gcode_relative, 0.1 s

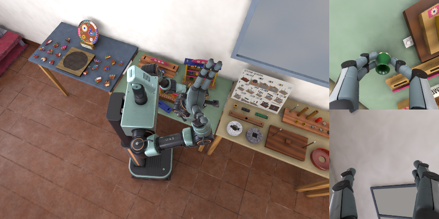R 323 -258 2087, 22 -31 93, 15 95 28, 126, tips 0 -75 146, 12 74 147, -12 74 147. L 463 380 799, 0 0 -100, -61 79 0, 28, tips 0 22 145, 12 -22 147, -12 -23 146. Base. Camera 243 -541 2553, -5 44 -90, 100 7 -3

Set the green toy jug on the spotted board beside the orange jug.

T1 G91 G1 X0.0 Y0.3 Z0.0
T2 G91 G1 X-10.9 Y-9.0 Z9.1 A0.4 B0.0 C-1.7 S12.6
